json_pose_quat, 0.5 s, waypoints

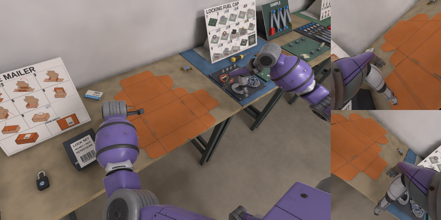R 481 -296 939, -25 -1 -97, 97 6 -25, 96, tips 15 -12 123, 21 106 124, 4 106 125, -13 107 122. L 639 223 883, -6 2 -100, -98 21 7, 96, tips 15 12 123, 21 -106 124, 4 -106 125, -13 -107 122. Base. Camera 183 341 1520, 51 -39 -77, -57 -82 3
{"right": {"position": [0.481, -0.296, 0.939], "rotation": [0.086, -0.681, -0.721, 0.090], "gripper": 0.096, "thumb": [0.015, -0.012, 0.123], "index": [0.021, 0.106, 0.124], "middle": [0.004, 0.106, 0.125], "ring": [-0.013, 0.107, 0.122]}, "left": {"position": [0.639, 0.223, 0.883], "rotation": [0.018, 0.629, -0.777, -0.027], "gripper": 0.096, "thumb": [0.015, 0.012, 0.123], "index": [0.021, -0.106, 0.124], "middle": [0.004, -0.106, 0.125], "ring": [-0.013, -0.107, 0.122]}, "base": [0.000, 0.000, 0.000]}

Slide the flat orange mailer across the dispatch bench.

{"right": {"position": [0.618, -0.233, 0.886], "rotation": [0.028, -0.657, -0.752, 0.030]}}
